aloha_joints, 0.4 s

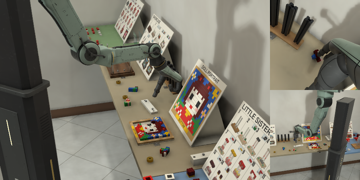R joints 24 16 67 -11 -58 25, 597 -242 43, -11 12 -99, 70 -70 -16, 84, tips 20 -13 147, 20 128 147, 8 53 90, -13 48 80. Torso joints 810. Base. Camera -1015 -1132 940, 75 51 -43, 54 -84 -5
[0.416, 0.285, 1.173, -0.199, -1.013, 0.440, 0.73, 0.020, -0.013, 0.147, 0.020, 0.128, 0.147, 0.008, 0.053, 0.090, -0.013, 0.048, 0.080, 0.810, 0.000, 0.000, 0.000]

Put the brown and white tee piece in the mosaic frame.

[0.369, 0.205, 1.285, -0.213, -1.062, 0.482, 0.72, 0.019, -0.013, 0.147, 0.020, 0.124, 0.148, 0.008, 0.053, 0.090, -0.013, 0.048, 0.079, 0.810, 0.000, 0.000, 0.000]
